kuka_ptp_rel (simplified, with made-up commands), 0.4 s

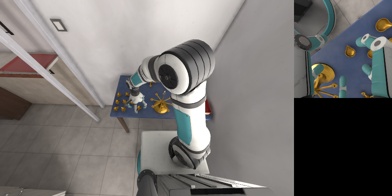R joints -36 21 120 2 42 39, 404 258 148, -7 -3 -100, 99 -8 -7, 100, tips 0 -63 147, 53 -17 147, 32 45 147, -33 45 147, -53 -17 147. Torso joints 692. Base. Camera 12 187 845, 55 -1 -83, -1 -100 0

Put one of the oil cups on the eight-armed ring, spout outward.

PTP_REL {A1 -3.42, A2 10.27, A3 -14.53, A4 -1.92, A5 4.27, A6 -0.39}
GRIP(77.1)
SET_thumb({thumb_x 0.0, thumb_y 11.8, thumb_z 0.0})
SET_index({index_x -6.0, index_y 2.4, index_z 0.1})
SET_middle({middle_x -3.4, middle_y -4.9, middle_z 0.1})
SET_ring({ring_x 3.4, ring_y -5.1, ring_z 0.1})
SET_little({little_x 5.9, little_y 2.4, little_z 0.1})
